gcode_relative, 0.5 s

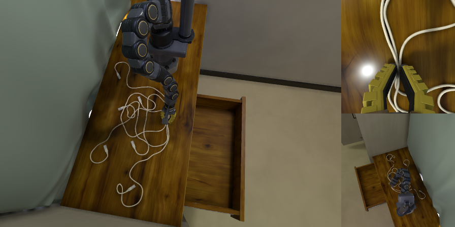R 316 76 778, 32 -5 -95, -15 -99 0, 3. Camera 619 140 1622, -37 -6 -93, -15 99 0

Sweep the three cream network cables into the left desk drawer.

G91 G1 X15.9 Y5.8 Z29.9 A-0.6 B-3.3 C-0.2 S3.7
